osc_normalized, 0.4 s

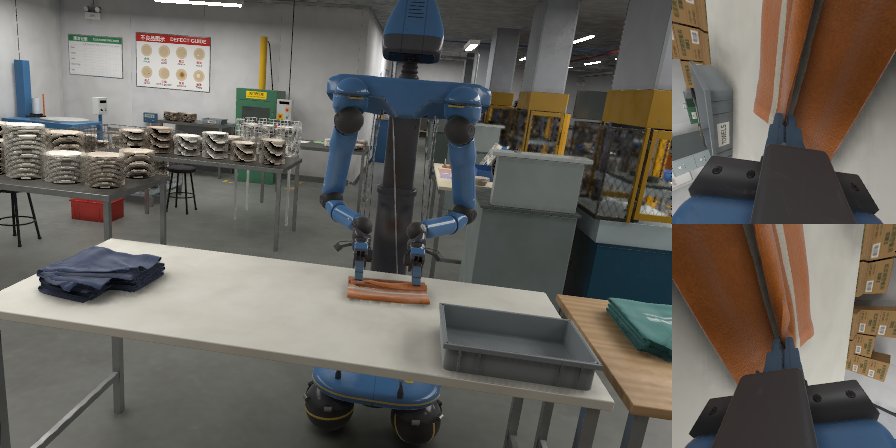R 422 -94 36, 74 7 -67, 66 7 75, 6. L 402 110 35, 75 7 -66, -66 -6 -75, 6. Base. Camera 2190 28 687, -96 -12 -25, -14 99 8

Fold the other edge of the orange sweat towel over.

[-0.047, 0.000, -0.040, 0.000, -0.040, 0.001, 0.84, -0.052, -0.001, -0.039, -0.004, -0.023, 0.000, 0.85, 0.000, 0.000, 0.000]
